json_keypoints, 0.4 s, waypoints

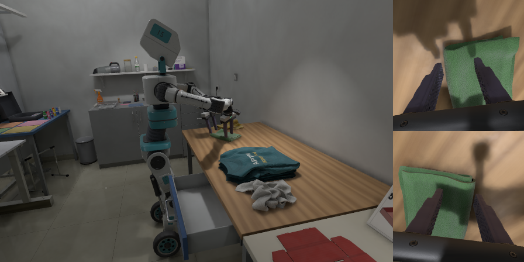R 514 -72 859, 11 21 -97, -86 -47 -20, 54. L 439 62 859, 23 -2 -97, 85 49 19, 54. Base. Camera -79 -1556 1381, 22 93 -29, 97 -24 -5
{"right": {"points": [501.5, -97.9, 975.6, 546.3, -55.1, 866.3, 482.4, -89.8, 851.7]}, "left": {"points": [411.0, 64.8, 975.8, 470.2, 80.7, 866.1, 407.0, 43.9, 852.0]}, "base": [0.0, 0.0, 0.000]}

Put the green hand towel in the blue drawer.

{"right": {"points": [502.2, -97.4, 943.0, 547.4, -55.2, 833.7, 483.0, -89.0, 819.2]}, "left": {"points": [413.3, 64.6, 943.0, 472.7, 80.0, 833.3, 409.1, 43.7, 819.1]}}
